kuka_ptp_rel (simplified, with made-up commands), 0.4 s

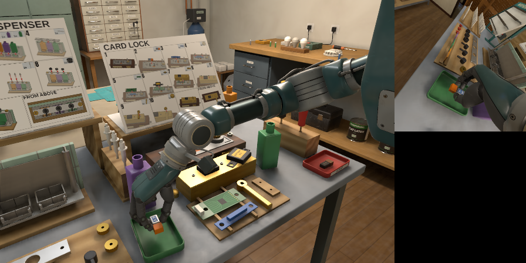R joints 59 -9 -94 78 58 -48 4, 363 330 849, -1 0 -100, 7 100 0, 15, tips 15 31 124, 23 61 126, 7 61 125, -9 41 58, -21 41 53. Torso joints 755. Camera -84 472 1288, 78 -44 -44, -50 -87 -1

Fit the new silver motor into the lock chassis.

PTP_REL {A1 3.50, A2 5.18, A3 1.51, A4 5.14, A5 13.26, A6 -2.22, A7 -16.85}
GRIP(0.7)
SET_ring({ring_x -1.0, ring_y 0.7, ring_z -1.4})
